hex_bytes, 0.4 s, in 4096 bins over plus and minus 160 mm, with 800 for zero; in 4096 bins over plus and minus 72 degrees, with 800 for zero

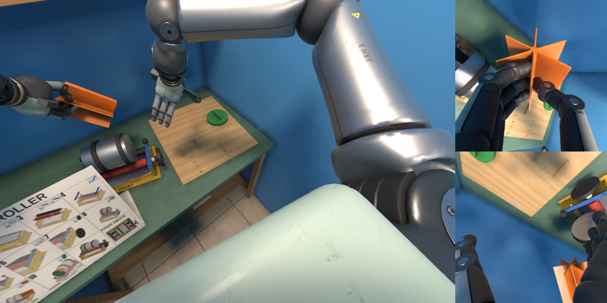R -197 373 493, -30 85 43, -35 32 -88, 126, tips 0 -88 138, 23 86 139, 0 86 139, -23 86 139. L -483 317 415, -15 70 70, 41 -60 69, 0, tips 0 9 144, 23 -6 146, 0 -6 146, -23 -6 146. Base. Head -27 54. Camera 1520, 0 81 59, 100 0 0

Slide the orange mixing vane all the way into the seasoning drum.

5FCBED8357D77F2CAB000800800800800800800800800800800800800B9C3E96968336E4617FFF800800800800800800800800800800800800800800800800800
